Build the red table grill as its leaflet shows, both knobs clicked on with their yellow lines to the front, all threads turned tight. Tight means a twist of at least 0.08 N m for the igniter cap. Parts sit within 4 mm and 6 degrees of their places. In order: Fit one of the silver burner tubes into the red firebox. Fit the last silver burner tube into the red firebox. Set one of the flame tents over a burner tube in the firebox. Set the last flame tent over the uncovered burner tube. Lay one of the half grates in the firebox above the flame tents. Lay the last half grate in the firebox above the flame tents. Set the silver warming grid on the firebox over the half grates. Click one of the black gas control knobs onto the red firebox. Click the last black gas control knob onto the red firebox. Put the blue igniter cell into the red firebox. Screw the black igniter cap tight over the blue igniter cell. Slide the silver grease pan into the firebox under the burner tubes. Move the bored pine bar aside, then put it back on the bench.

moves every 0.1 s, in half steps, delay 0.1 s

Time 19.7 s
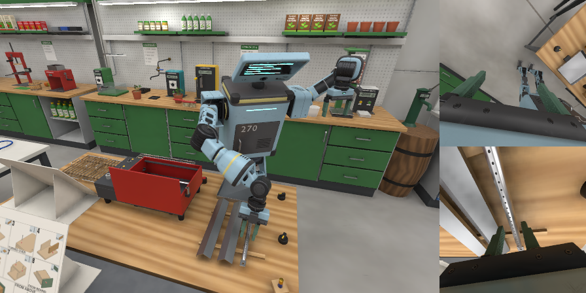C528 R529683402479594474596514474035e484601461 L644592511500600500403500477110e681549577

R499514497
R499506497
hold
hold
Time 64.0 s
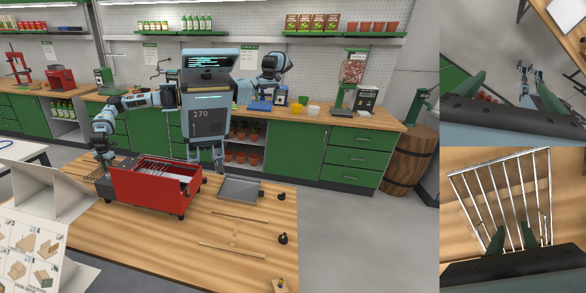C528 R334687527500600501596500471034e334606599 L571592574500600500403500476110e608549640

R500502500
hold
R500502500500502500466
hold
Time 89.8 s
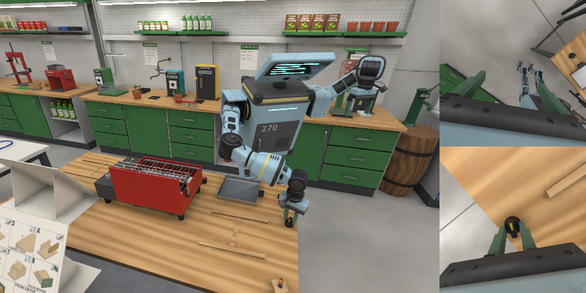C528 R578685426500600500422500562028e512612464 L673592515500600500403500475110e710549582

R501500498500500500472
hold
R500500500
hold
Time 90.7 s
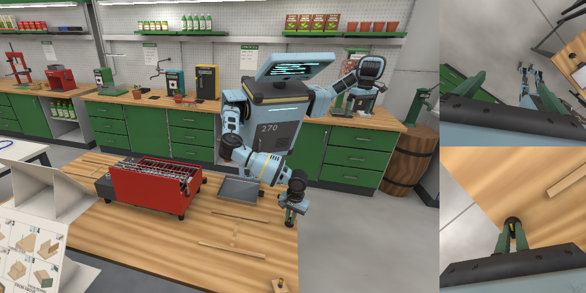C528 R578684426500600500422500562012e512611464 L673592515500600500403500475110e710549582

R451434515500518500500
R425432521500526500500
R406436528502534501500
R398442532502538501500
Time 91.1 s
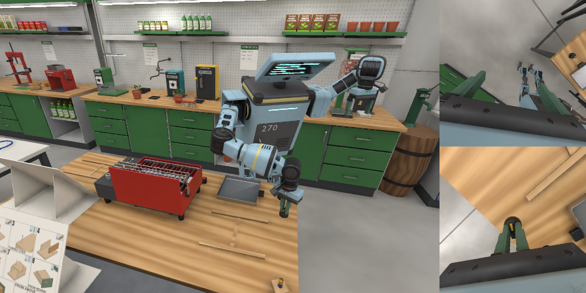C528 R568671429500600499430501571012e500604465 L673592515500600500403500475110e710549582

R394446532502540501500
R393454533503540499500
R390456534501542498500
R389458535502542501500e408478563
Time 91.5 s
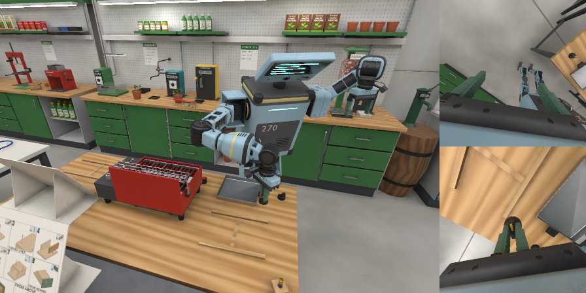C528 R546659436500600499453501588012e478599473 L673592515500600500403500475110e710549582

R388460533502542501500e414478570
R388464533502542501500
R387468534502542501500
R388466533500544500500
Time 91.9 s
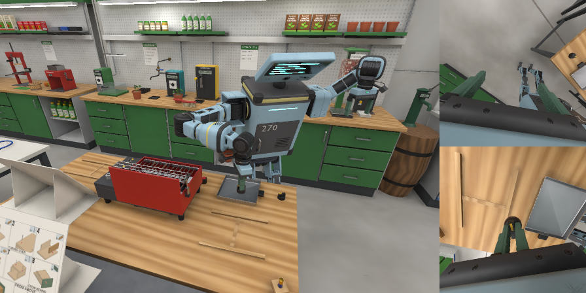C528 R521650443500600500483500599012e459595488 L673592515500600500403500475110e710549582

R388468533500544500500
R387470534502544501500
R387472534502544501500
R387474532500544500500
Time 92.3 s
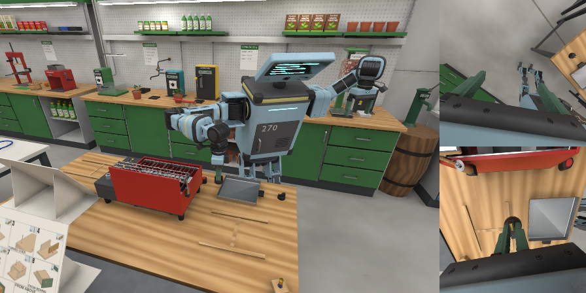C528 R497643450500600500516500599012e445595508 L673592515500600500403500475110e710549582

R385476533500544500500
R385480533500544500500
R385482533502544501500e480514571
R384482535502544501500
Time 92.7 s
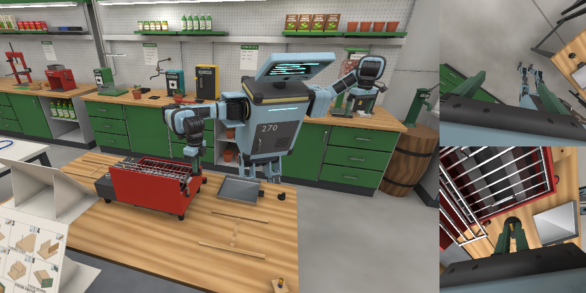C528 R472638457501600499548500588012e438596526 L673592515500600500403500475110e710549582

R385484533499546502500
R384488535499546502500
R385490533502546501500
R384494532502546501500
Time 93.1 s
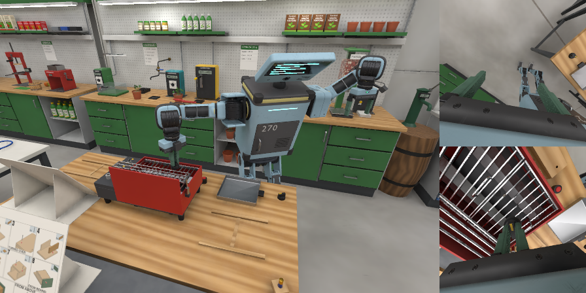C528 R447635465501600499574500567012e436599540 L673592515500600500403500475110e710549582

R383498534501546503500
R383500534499546502500
R383502534499548502500
R383508534500548500500
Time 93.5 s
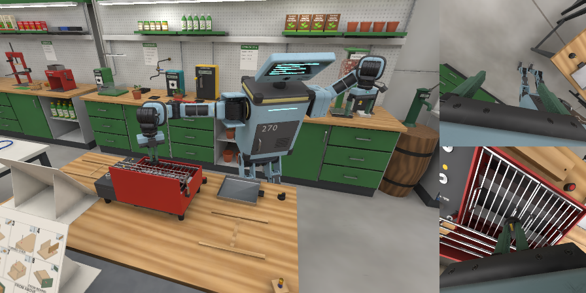C528 R421634472501600499593500537012e436598546 L673592515500600500403500475110e710549582

R384514532501548503500
R385522530501546503500
R388528530499546502500e500498468
R397532527499542502500e502504458
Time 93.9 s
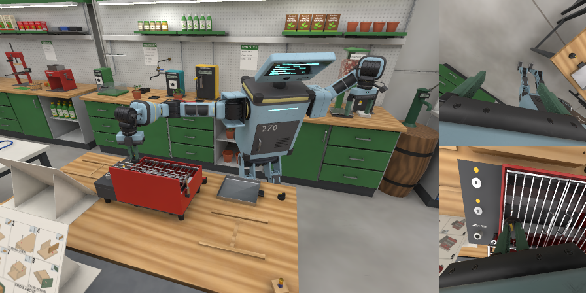C528 R396637480501600500600499502012e436596545 L673592515500600500403500475110e710549582

R410532521501536503500
R437528515501526503500
R461520507501518503500
R482510502
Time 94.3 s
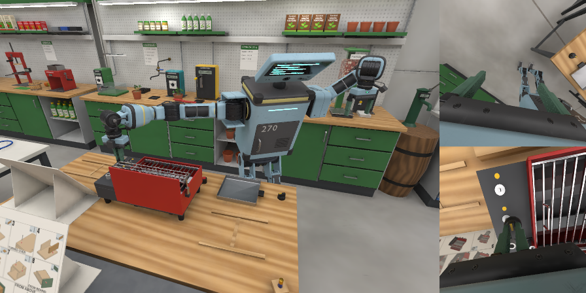C528 R377644486501600499597499475012e436597535 L673592515500600500403500475110e710550582

hold
hold
R500502500
R499506502
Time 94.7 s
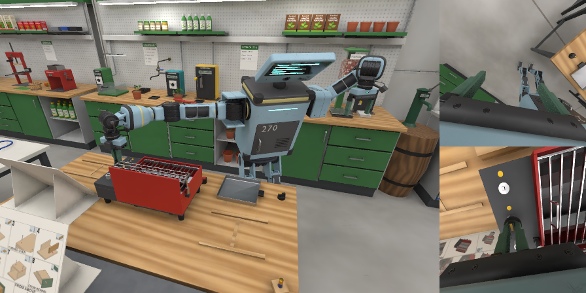C528 R375645486500600499596500471012e437596533 L673592515500600500403500475110e710550582

R499512502
R498516503
R499518502
R500520500
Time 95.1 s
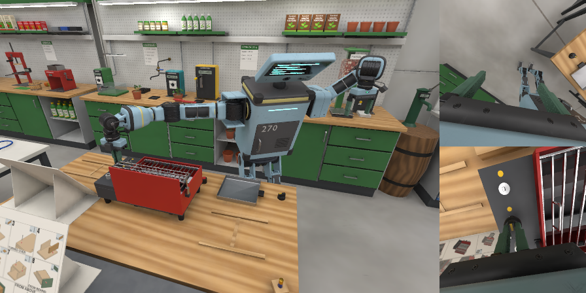C528 R375647487500600500596500471012e437597533 L673592515500600500403500475110e710550582

R500520500
R500520500
R500518500
R500518500
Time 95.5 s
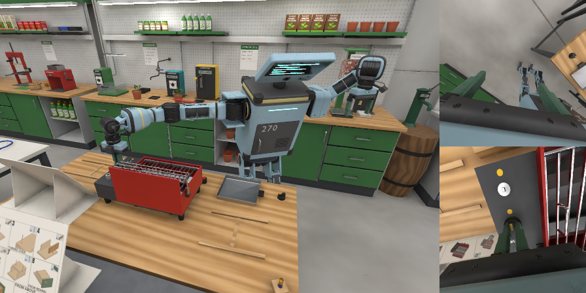C528 R375651487500600500596500471012e436597533 L673592515500600500403500475110e710550582

R499520497
R499522497
hold
hold
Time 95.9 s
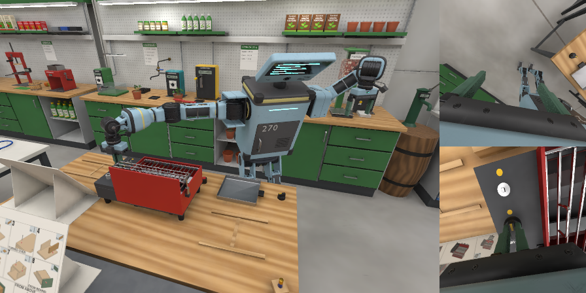C528 R375652487499600499596500471012e437597533 L674592516500600500403500475110e710550582

hold
R499520497
R499514497
R499510497
R501504498
R501500498
R499498497
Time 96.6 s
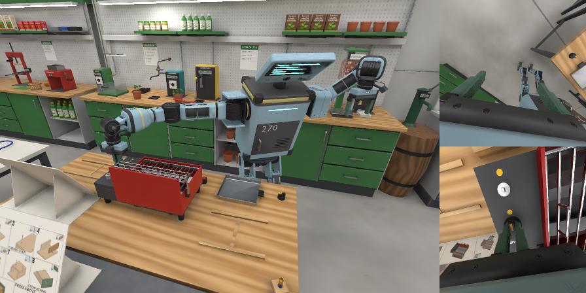C528 R375652487499600499596500471012e437597533 L674592516500600500403500475110e710550582

R499496497
hold
hold
R499496497500500500512
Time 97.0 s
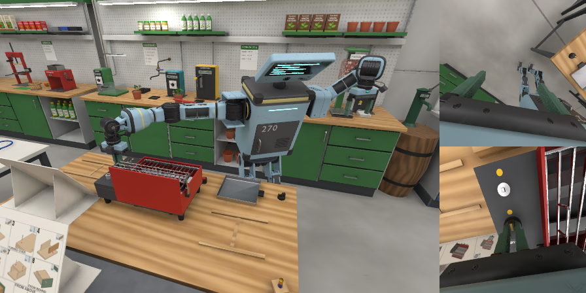C528 R375652487500600499596500471012e437597533 L673592515500600500403500475110e710550582

R499498497
hold
hold
hold
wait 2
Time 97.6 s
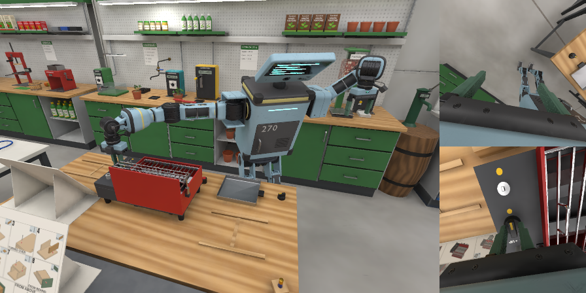C528 R374651487500600499596500471024e437597533 L673592515500600500403500475110e710550582

R500484500
R504468501500500500504
R521452497500494500500
R541444497500488500500e495500543
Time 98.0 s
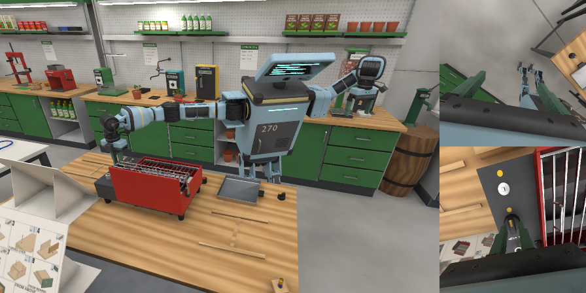C528 R375647486500600499596500472028e436597533 L673592515500600500403500475110e710550582

R563452497500482500500e495506557
R583470496500478500500e497506565
R597482493501474498500e499508558
R612488492501470498500e502498557
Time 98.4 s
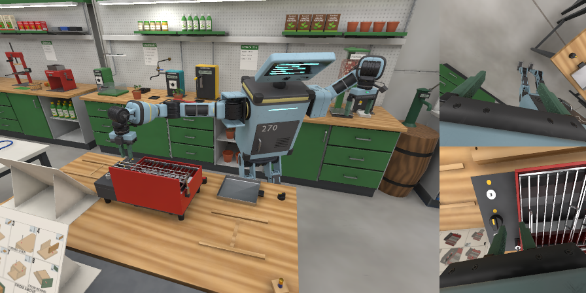C528 R390638485499600499599501486028e436597545 L673592515500600500403500475110e710549582

R623496490501466498500e504490551
R629500491501464498500e505494539
R630506490501464496500e504502527
R628510490501466496500e502506516
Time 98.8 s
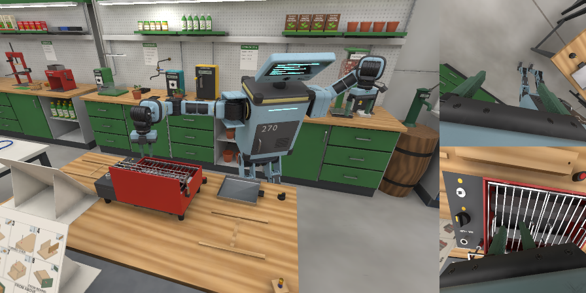C528 R416636483498600500599502511028e436596556 L673592515500600500403500475110e710550582

R628512490499466497500e501504503
R628514490501466498500e499504494
R628516490502464497500e498502482
R629516489501464496500e497500469
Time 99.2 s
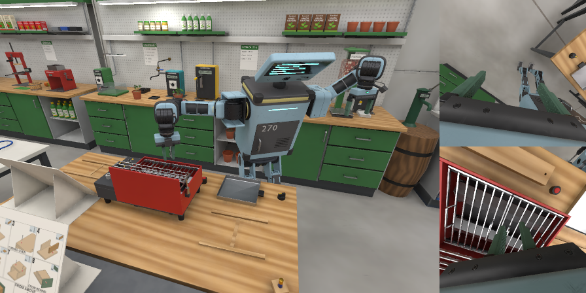C528 R443639481499600499593501536028e436597558 L673592515500600500403500475110e710549582

R629520489501466498500e495500458
R628520490501466498500e496498446
R628524490501466498500e497498433
R625526491501466496500e502500422
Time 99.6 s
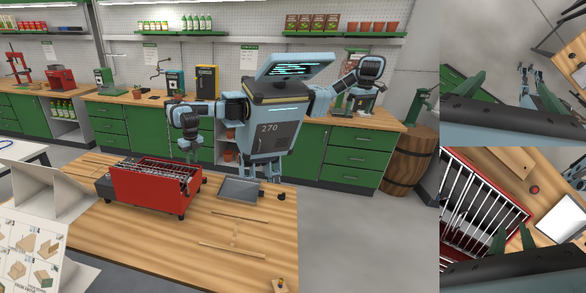C528 R470643479499600500581501558028e436597549 L673592515500600500403500475110e710549582

R625524491499464497500
R625526491501466498500
R625530491501466498500
R623530490501466498500
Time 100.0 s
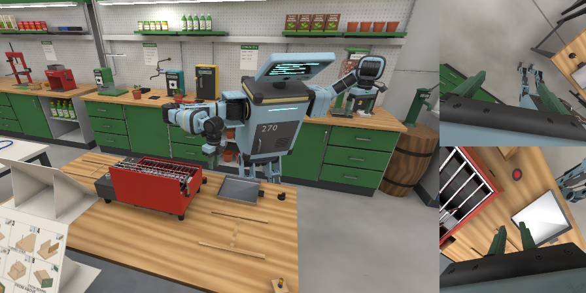C528 R497648477500600500564500577028e437596529 L673592516500600500403501475110e710549582

R622530491501466498500
R620532490501466498500
R620534490499466497500e578510379
R619536489498466499500
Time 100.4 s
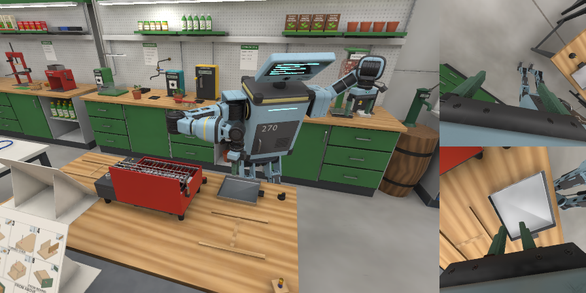C528 R524655475500600501542499591028e448599502 L673592515501600500403501475110e710549582

R619536489498466499500
R619540492500466500500
R618542491500466500500
R616544490501464498500e614524435
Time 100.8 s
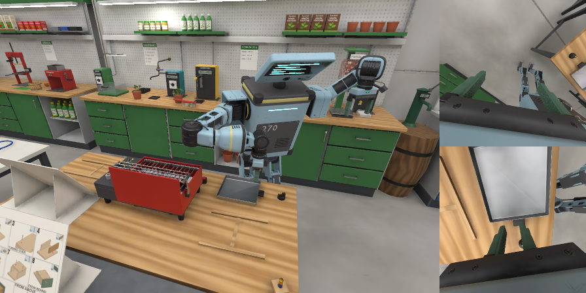C528 R550664473499600500517500599028e470603479 L673592515501600500403501475110e710550582

R612546489499466497500
R603544491498468499500
R587540494500474500500
R561528493498482499500
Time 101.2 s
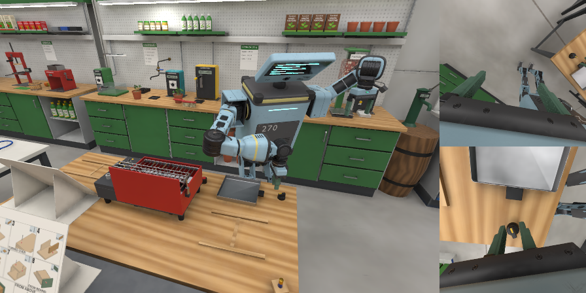C528 R573673471499600501492499600028e494609467 L673592515500600500403501475110e710549582

R532516495498488499500
R512506496
hold
hold
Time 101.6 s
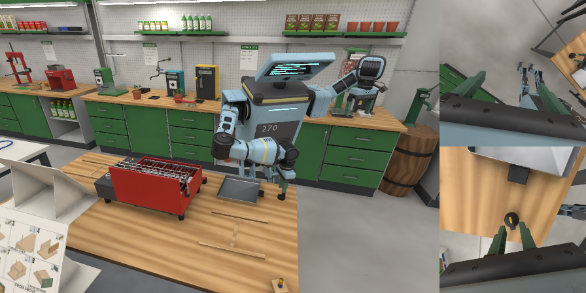C528 R580676471500600500485500599028e504611465 L673592515500600500403500475110e710549582

hold
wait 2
R497500501
hold
hold
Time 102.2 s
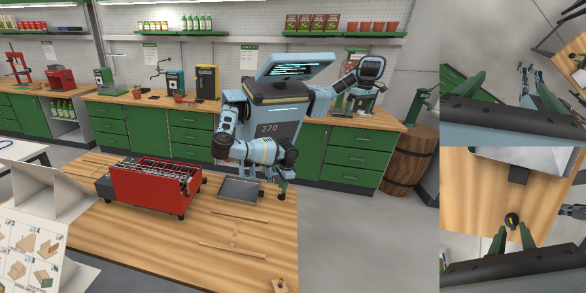C528 R580676471500600500485500599028e503611465 L673592515500600500403500475110e710550582

hold
R501504498
R501510498
R502520497500498500500
R502526497500496500500
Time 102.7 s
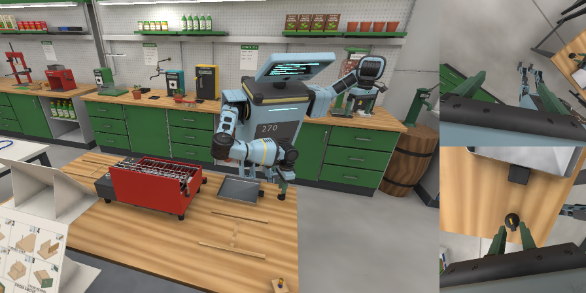C528 R580678470500600500485500599028e503612465 L673592515500600500403500475110e710550582

R501530498
R501528498
R500522500
R500514500
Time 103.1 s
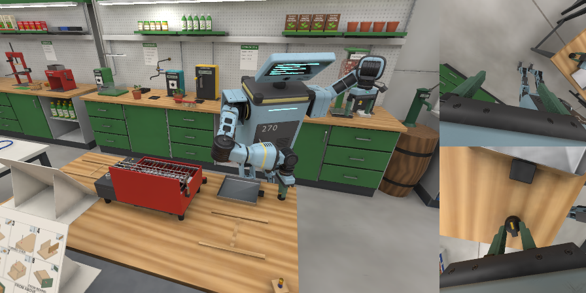C528 R580684470500600500484500599028e504615466 L673592515500600500403500475110e710550582

hold
hold
R500500500500500500472
hold
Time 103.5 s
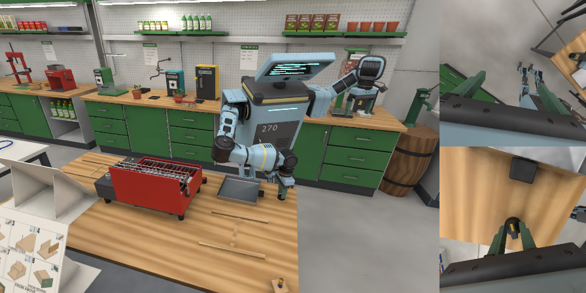C528 R580685470500600500484500599026e504616466 L673592515500600500403500475110e710549582

hold
hold
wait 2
R500486500
R494470501
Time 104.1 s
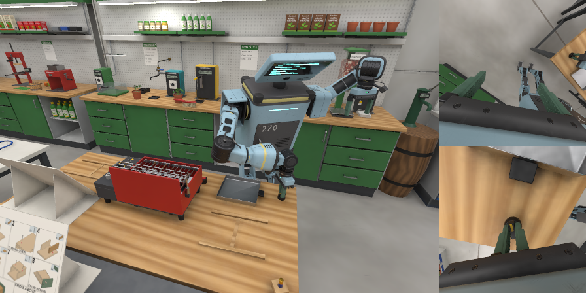C528 R580685470500600500484500599012e504616466 L673592515500600500403500475110e710549582

R474446502500506500500
R448432501500514500500e446456504
R423426503500522500500
R402434506502528501500
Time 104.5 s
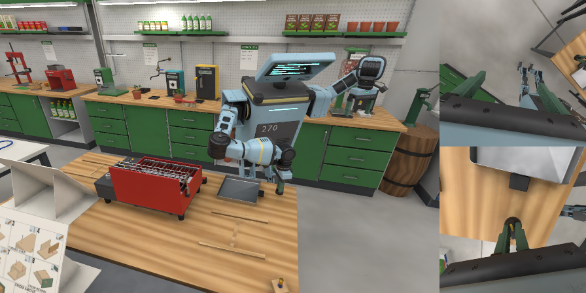C528 R575674470500600500488500599012e498610466 L674592515500600500403500475110e710550582

R391442508502532501500
R388448508502532501500
R387454510500532500500
R384458510499532502500
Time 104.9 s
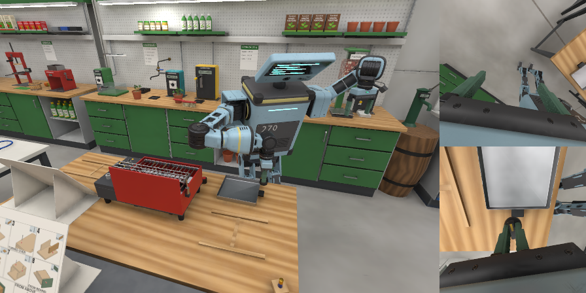C528 R552661471500600500511500599012e475603475 L673592515500600500403500475110e710550582

R383460512501534503500e400474594
R383464512502534501500e406476606
R380466513502534501500
R382472514502534501500
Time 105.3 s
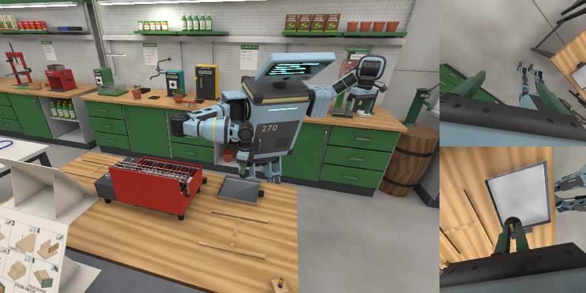C528 R527652474500600500535500594012e452597496 L673592515500600500403500475110e710549582

R382470514499534502500
R381474515499534502500
R381476515500534500500
R381478518502534501500
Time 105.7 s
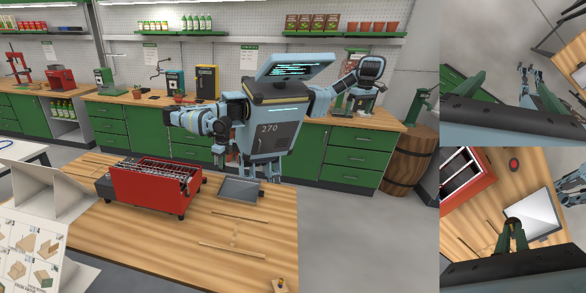C528 R501646477500600499558500582012e439597523 L673592515500600500403500475110e710550582

R381480518502534501500e487504607
R380482520499534502500e497510597
R380484520499536502500e502510586
R379486522502536501500e505506571
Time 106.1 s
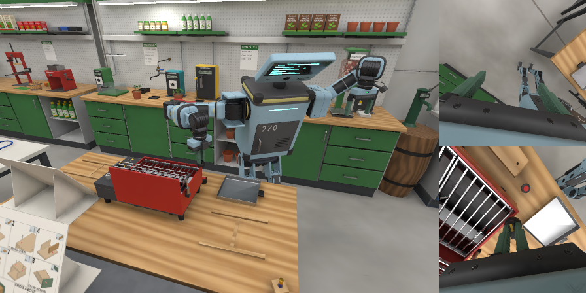C528 R474642481500600500577500564012e436598547 L673592515500600500403500475110e710550582

R379488522502534501500e507502561
R379490522499534502500e509482554
R379494524499536502500
R378494526499536502500
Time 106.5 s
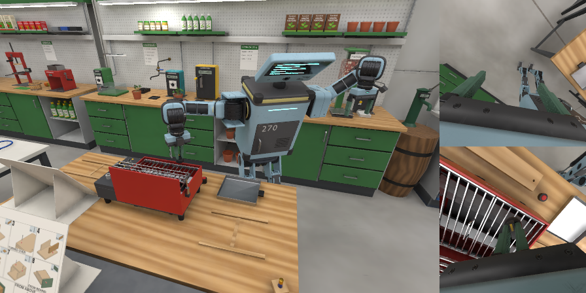C528 R448639486501600500591499542012e437597561 L673592515500600500403500475110e710550582

R378498526501536503500
R378500526501536503500e503498509
R379504529499536502500e501504503
R380508530499536502500e499502494
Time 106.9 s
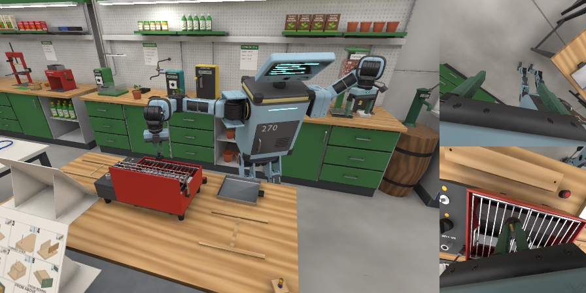C528 R422638492500600500599500516012e438595567 L673592515500600500403500475110e710550582

R381512533501536503500e496498485
R384518532502536501500e494498474
R392520531499534502500e493500471
R405524525501528503500e493502464
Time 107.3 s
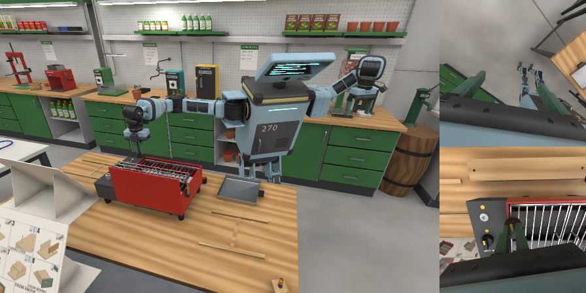C528 R396641500501600500599499488012e438595564 L673592515500600500403500475110e710549582

R433520517501520503500
R459514511501512503500
R482508502501506503500
R494502498
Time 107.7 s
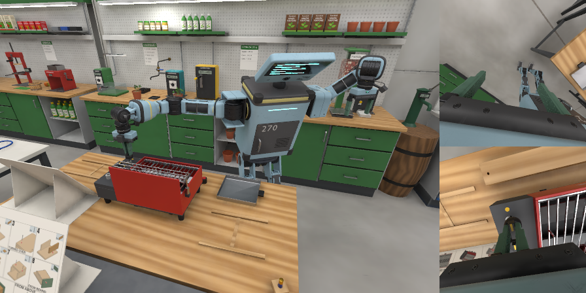C528 R381645504500600500596500472012e436595558 L673592515500600500403500475110e710550582

hold
hold
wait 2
R500502500
R499506502
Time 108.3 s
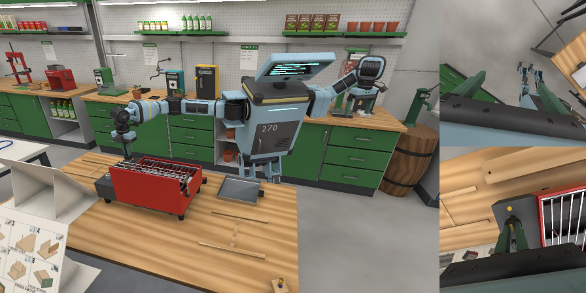C528 R380645504499600500596501471012e436595557 L673592515500600500403500475110e710549582

R498512503
R498516503
R499518502
R500518500
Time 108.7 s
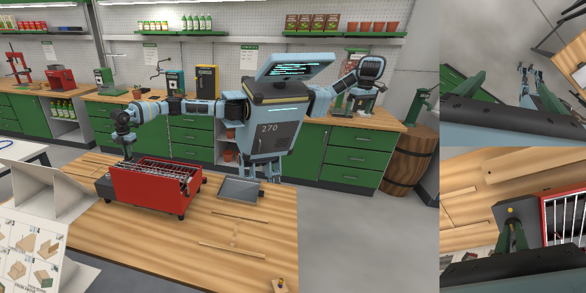C528 R380648505499600500596501472012e436596558 L673592515500600500403500475110e710549582

R500520500498500499500
R500520500
R500518500
R500520500
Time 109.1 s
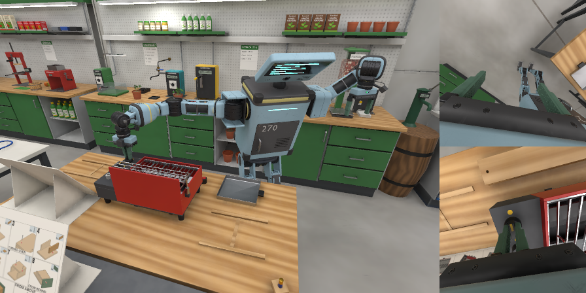C528 R380651505500600499596500471012e436597558 L673592515500600500403500475110e710549582

R500524500
R498524499
hold
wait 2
R498520499
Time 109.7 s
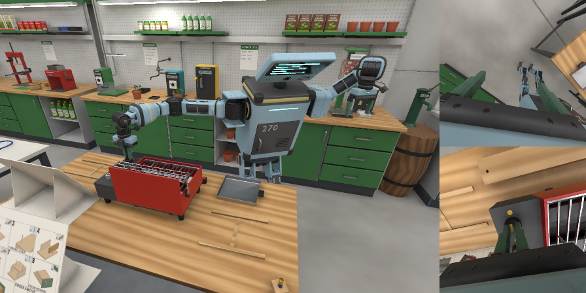C528 R380651505499600499596500471012e436597558 L674592516500600500403500475110e710549582

R498516499
R498512499
R498506499
R498502499
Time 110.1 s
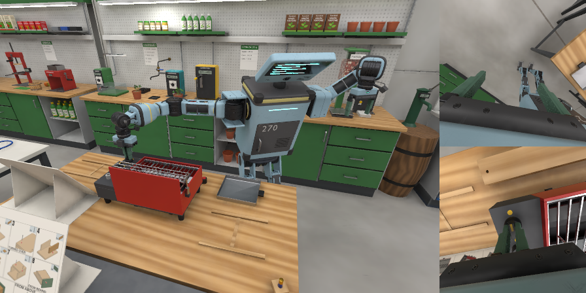C528 R380651505500600499596500471012e436596558 L674592516500600500403500475110e710550582

R498498499e500506500
hold
hold
R500500500
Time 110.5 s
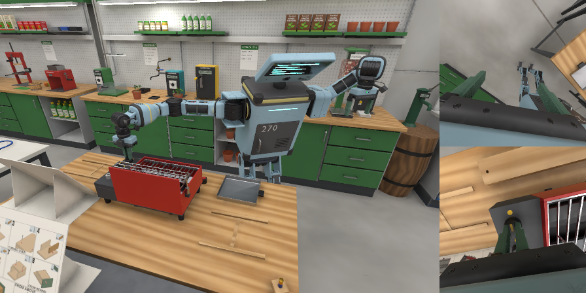C528 R380651505500600499596500471012e436597558 L673592515500600500403500475110e710550582

hold
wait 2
R500500500500500500512
hold
hold
